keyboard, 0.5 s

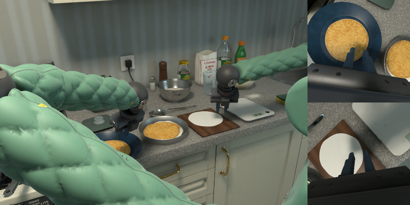R 279 502 1083, 5 88 46, 100 0 -10, 23. L -134 481 857, -29 87 40, 76 -4 64, 22. Base. Camera 561, -2 39 92, 100 4 0

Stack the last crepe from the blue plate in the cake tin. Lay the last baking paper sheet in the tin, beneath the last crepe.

L> a75 f21 s46 q11 l1
